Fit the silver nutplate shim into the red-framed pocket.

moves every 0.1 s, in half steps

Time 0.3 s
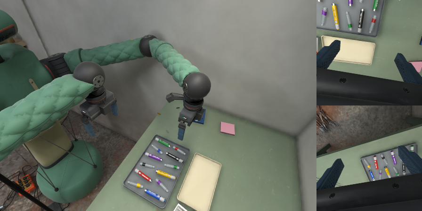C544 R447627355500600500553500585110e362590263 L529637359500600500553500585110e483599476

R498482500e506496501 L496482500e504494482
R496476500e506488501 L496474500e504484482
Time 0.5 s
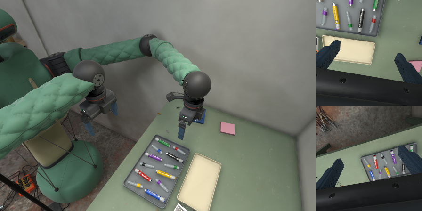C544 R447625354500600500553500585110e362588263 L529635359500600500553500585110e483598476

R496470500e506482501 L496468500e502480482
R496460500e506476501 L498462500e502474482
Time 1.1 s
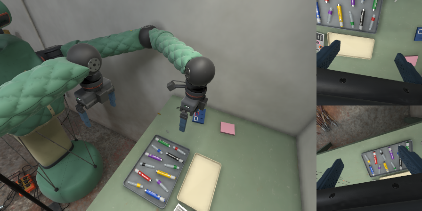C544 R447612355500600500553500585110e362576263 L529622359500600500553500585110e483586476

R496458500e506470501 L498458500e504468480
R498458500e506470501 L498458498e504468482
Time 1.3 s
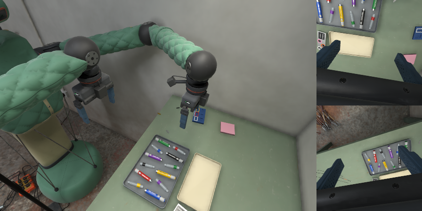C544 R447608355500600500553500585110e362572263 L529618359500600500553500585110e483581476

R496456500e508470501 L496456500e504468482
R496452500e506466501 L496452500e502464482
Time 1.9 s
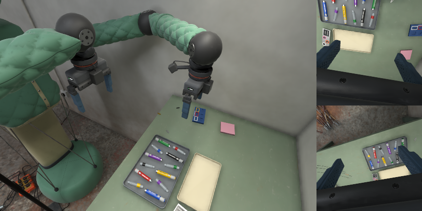C544 R447595355500600500553500585110e362558263 L529605359500600500553500585110e483568476

R496454500e506468501 L496454500e502466480
R496458500e506472501 L496458500e502470480
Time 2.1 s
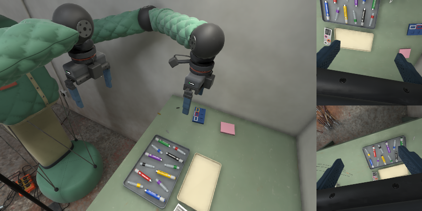C544 R447590355500600500553500585110e362553263 L529600359500600500553500585110e483563476

R496458500e508474501 L496458500e502470480
R496458500e508472501 L496458498e504470480
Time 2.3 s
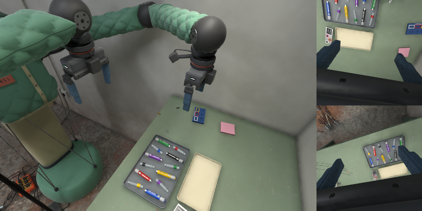C544 R447586355500600500553500585110e362549263 L529596359500600500553500585110e483559476

R496454500e508468501 L496454498e504466478
R496454500e508466501 L496454500e504464480
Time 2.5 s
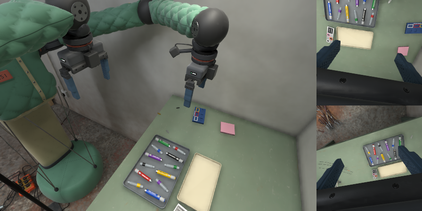C544 R447581355500600500553500585110e362545263 L529591358500600500553500585110e483554476

R496456500e508468501 L496454500e502464480
R496452500e506466503 L496450500e502464480
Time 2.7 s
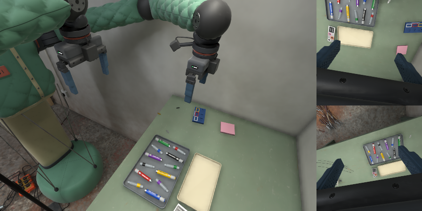C544 R447576355500600500553500585110e362540263 L529586359500600500553500585110e483550476

R496458500e508470501 L496456500e502470478
R496458500e508472501 L496458500e504470480
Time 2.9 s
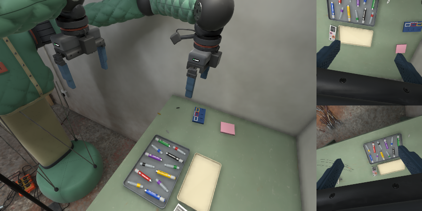C544 R447572355500600500553500585110e362535263 L529582359500600500553500585110e483545476

R498454498e508468501 L496454500e502464478
R496454500e508468501 L496454500e502466478
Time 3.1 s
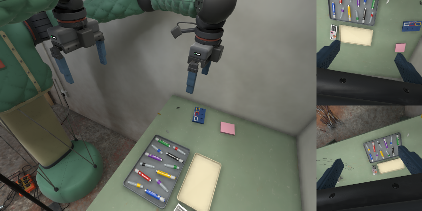C544 R447567354500600500553500585110e362531263 L529577359500600500553500585110e483541476

R496456500e508470501 L496456500e504468478
R496454500e508468501 L496452500e502464478
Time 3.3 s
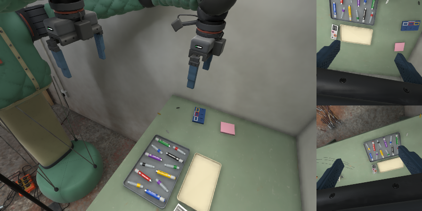C544 R447563355500600500553500585110e362526263 L529573359500600500553500585110e483536476

R496452500e508466503 L496452500e502464478
R496456500e508470503 L496456500e502468478
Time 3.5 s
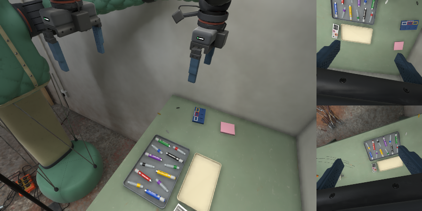C544 R447559355500600500553500585110e362521263 L529569359500600500553500585110e483531476

R496462500e508476501 L496462500e504472478
R496458500e508472501 L496456498e504468476
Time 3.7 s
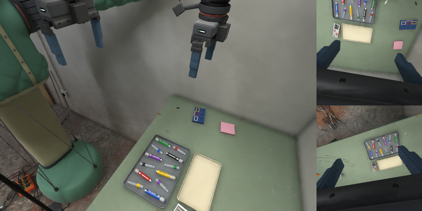C544 R447554355500600500553500585110e362518263 L529564359500600500553500585110e483527476

R496458500e508470501 L496456498e504468478
R496454500e508468501 L494454499e502466478
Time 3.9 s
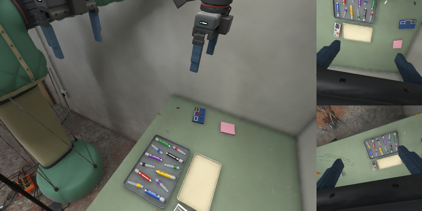C544 R447550355500600500553500585110e362513263 L529559359500600500553500585110e483523476

R496454500e508468503 L494454499e502466478
R496458500e508472503 L496456500e502470476
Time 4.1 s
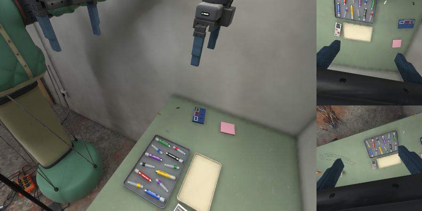C544 R447545355500600500553500585110e362508263 L529555359500600500553500585110e483518476

R496460500e508474501 L496460500e504472476
R496466500e508476499 L496466500e504472478
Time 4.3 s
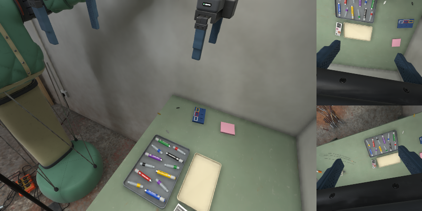C544 R447541355500600500553500585110e362504263 L529551359500600500553500585110e483514476

R496472500e508480499 L496472500e504476478
R496482500e508492501 L496480500e504488478
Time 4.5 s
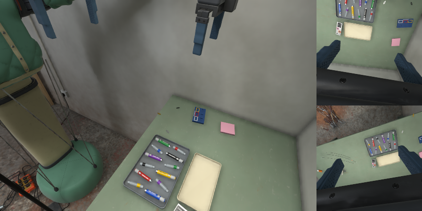C544 R447538355500600500553500585110e362501263 L529548359500600500553500585110e483511477

R496488500e508502501 L496488500e504498476
hold
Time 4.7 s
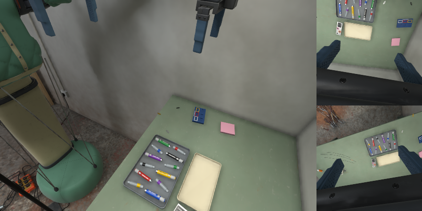C544 R447537355500600500553500585110e362500263 L529547359500600500553500585110e483510477

L496494498
hold
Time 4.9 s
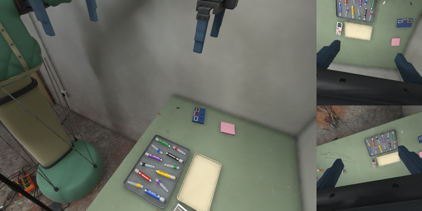C544 R447537354500600500553500585110e362500263 L529547359500600500553500585110e483509477

hold
hold
hold
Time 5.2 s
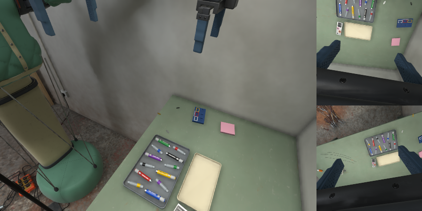C544 R447537355500600500553500585110e362500263 L529547359500600500553500585110e483509477

L494496499
L494500497500502500500
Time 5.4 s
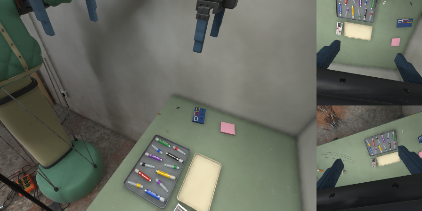C544 R447537355500600500553500585110e362500263 L529547359500600500553500585110e483509477

L495504493
L493508489500504498500e507524471
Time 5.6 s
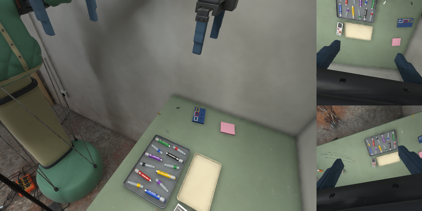C544 R447537355500600500553500585110e362500263 L529548358500600500554500584110e483510476

L491512489500506498500e509530467
L491516487500506500500e507530469
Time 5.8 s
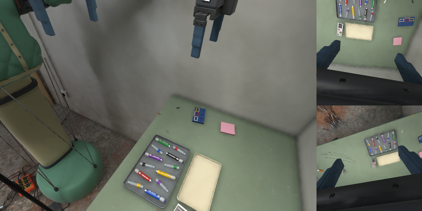C544 R447537354500600500553500585110e362500263 L528550357500600500556500583110e484512475

L491518485500506500500e507532467
L491520485500508498500e507534469
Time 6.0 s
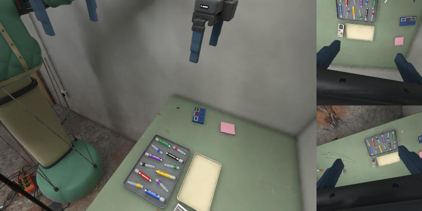C544 R447537354500600500553500585110e362500263 L528553355500600500558500581110e484515474

L490524483500510498500e507540469
L488528481500510498500e507548467
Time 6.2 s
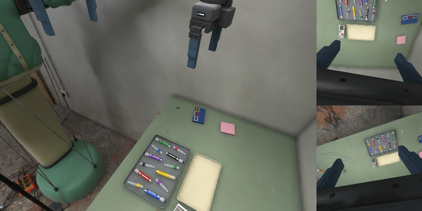C544 R447537355500600500553500585110e362500263 L527556353501600500562499579110e485518473

L488530479500510498500e508552463
L488534479500512498500e508554461
